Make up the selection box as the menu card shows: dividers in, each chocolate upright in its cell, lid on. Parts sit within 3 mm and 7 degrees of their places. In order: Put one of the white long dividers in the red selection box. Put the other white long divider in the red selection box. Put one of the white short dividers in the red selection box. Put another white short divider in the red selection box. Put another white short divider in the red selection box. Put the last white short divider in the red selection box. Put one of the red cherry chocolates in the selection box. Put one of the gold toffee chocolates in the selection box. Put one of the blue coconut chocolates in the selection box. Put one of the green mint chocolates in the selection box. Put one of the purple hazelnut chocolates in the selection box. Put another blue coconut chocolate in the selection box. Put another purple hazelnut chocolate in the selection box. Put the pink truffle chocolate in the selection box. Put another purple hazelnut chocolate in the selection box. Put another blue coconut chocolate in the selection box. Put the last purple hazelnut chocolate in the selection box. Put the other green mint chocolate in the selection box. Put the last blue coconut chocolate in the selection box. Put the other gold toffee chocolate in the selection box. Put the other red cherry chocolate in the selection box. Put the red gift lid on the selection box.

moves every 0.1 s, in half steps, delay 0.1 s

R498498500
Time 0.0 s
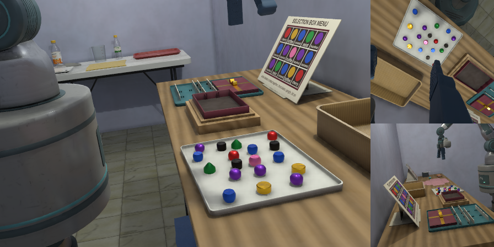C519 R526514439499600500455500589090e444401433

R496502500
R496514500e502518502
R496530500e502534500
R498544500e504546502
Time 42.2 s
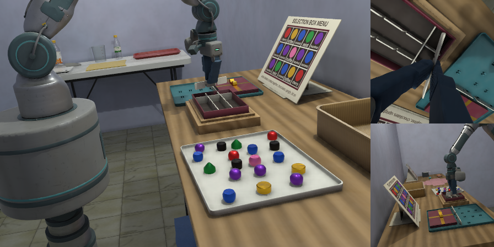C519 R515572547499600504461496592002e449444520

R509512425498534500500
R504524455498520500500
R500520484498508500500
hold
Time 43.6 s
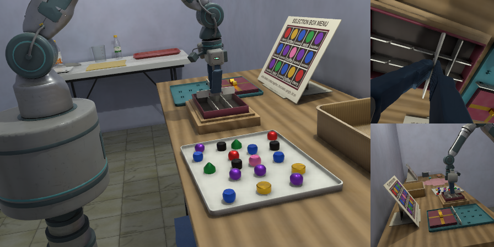C519 R517576531499600503486496599002e452444513

R498518500
R498518500
R498518500
R498518500
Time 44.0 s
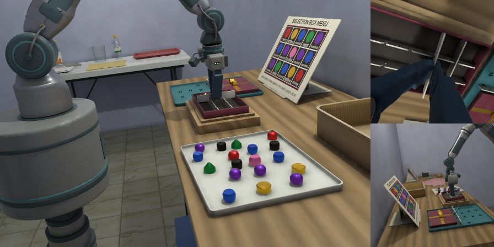C519 R517580531499600504486496599002e454446513

R498520500
R498518498500500500510
R498510498
R498502500
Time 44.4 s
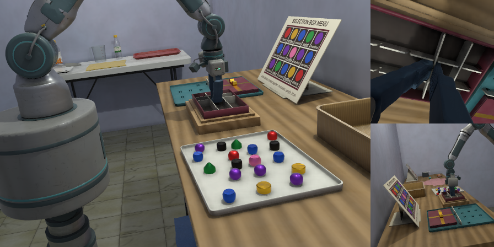C519 R517584531499600504486496599002e456448514

R498500500500500500505
hold
hold
hold
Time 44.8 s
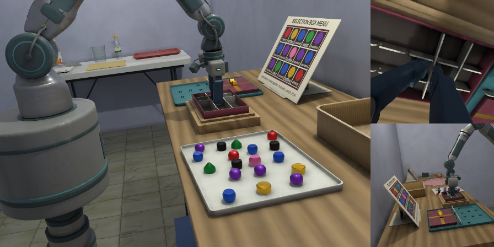C519 R517585531499600504486495599006e456448514

hold
hold
R498470500
R498444500
R496434500
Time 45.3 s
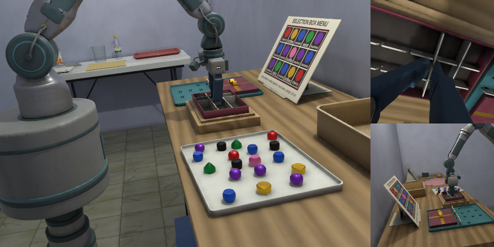C519 R517581531499600504486495599006e455447514

R496448504500502500503
R500468522498516500500
R502486546498536502500
R503498576498556502500
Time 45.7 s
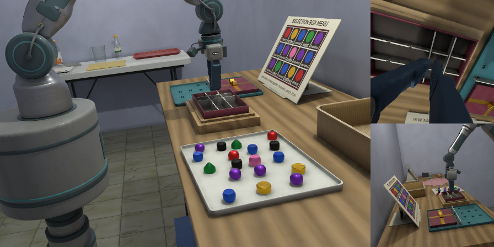C519 R517572533499600504494496600009e450443513

R503500596498572502500
R504498606500580500500
R504496606500582500500
R506496604500582500500
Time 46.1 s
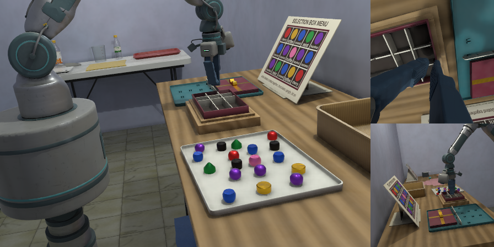C519 R519573553500600502545498589009e451446523

R506498604500582500500
R504498604500582500500
R504502604500582502500
R505522596500576502500
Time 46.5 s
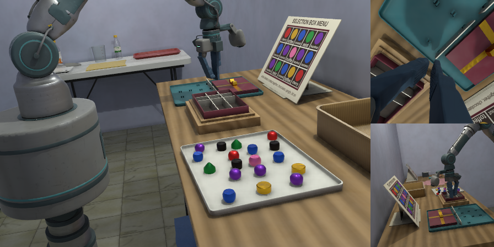C519 R520573575500600501587499549009e452452534

R504544582500564500500
R501552550500540500500
R500546520502518498500
R500526502
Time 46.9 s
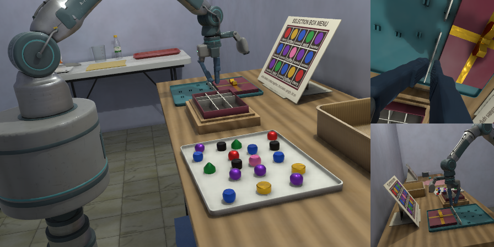C519 R522583590500600499599500511009e457463545

R500508498
R500498498500500500500
hold
hold
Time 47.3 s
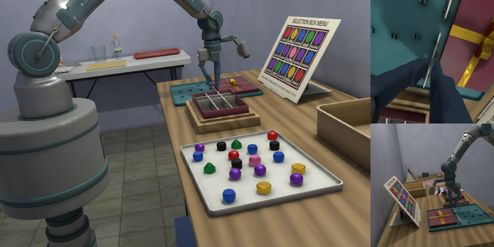C519 R522584590500600500599500511009e457464546

hold
hold
hold
R500496496
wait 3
R498510498
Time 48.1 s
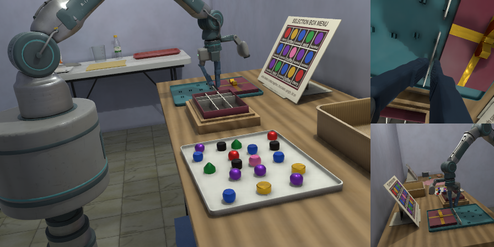C519 R522584589500600500599500511009e457464545

R496522498
R496530498
R498528500
R498524498
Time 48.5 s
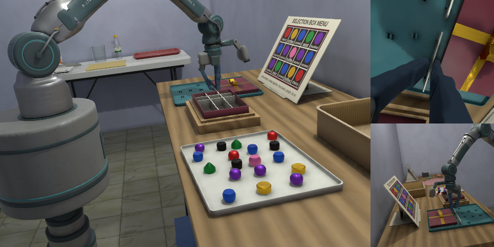C519 R522589589500600500599500511009e458466546

R498518498
R498512498
hold
R498498498500500500492
